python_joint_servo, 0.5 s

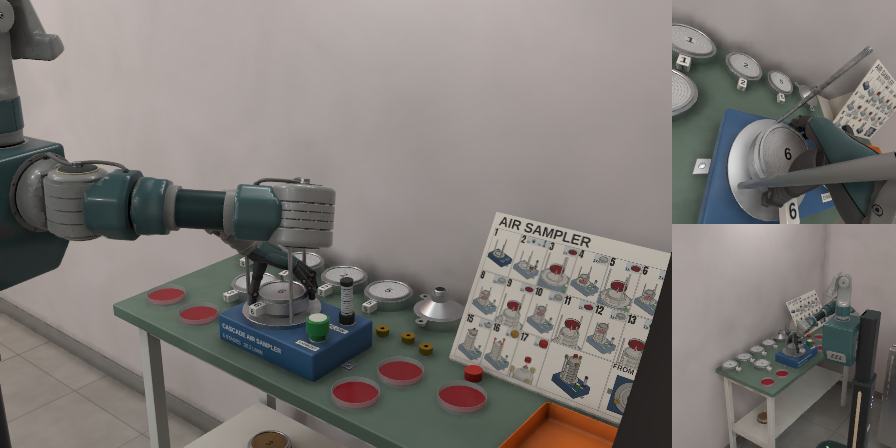R joints 87 64 -109 130 -141 86 -71, 453 -235 95, -1 -1 -100, 83 -56 0, 96, tips 15 -4 125, 21 115 118, 4 114 120, -13 110 120, -28 107 100. Torso joints 656. Base. Camera -645 -1106 772, 78 52 -35, 55 -83 -1
arm.servo_j([1.523, 1.112, -1.903, 2.265, -2.461, 1.496, -1.242])
arm.gripper.move(0.096)
arm.move_thumb(0.015, -0.004, 0.125)
arm.move_index(0.021, 0.115, 0.118)
arm.move_middle(0.004, 0.114, 0.120)
arm.move_ring(-0.013, 0.110, 0.120)
arm.move_little(-0.028, 0.107, 0.100)
torso.move(0.656)
base.move(0.000, 0.000, 0.000)

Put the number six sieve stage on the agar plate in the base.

arm.servo_j([1.497, 1.107, -1.914, 2.255, -2.491, 1.483, -1.227])
arm.gripper.move(0.090)
arm.move_thumb(0.015, 0.008, 0.127)
arm.move_index(0.020, 0.108, 0.121)
arm.move_middle(0.004, 0.109, 0.121)
arm.move_ring(-0.012, 0.108, 0.120)
arm.move_little(-0.028, 0.108, 0.100)
